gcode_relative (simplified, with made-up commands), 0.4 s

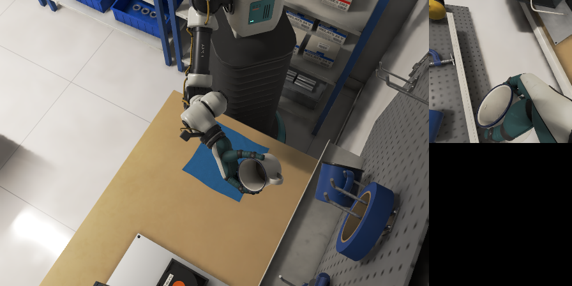R 659 -224 557, 60 75 30, 69 -29 -67, 74, tips 15 2 125, 21 90 126, 4 92 125, -13 91 122, -27 89 109. Camera 962 -423 1543, -39 11 -92, 28 96 0

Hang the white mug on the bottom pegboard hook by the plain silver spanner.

G91 G1 X-21.6 Y48.7 Z60.3 A12.6 B-0.4 C9.7 S59.2
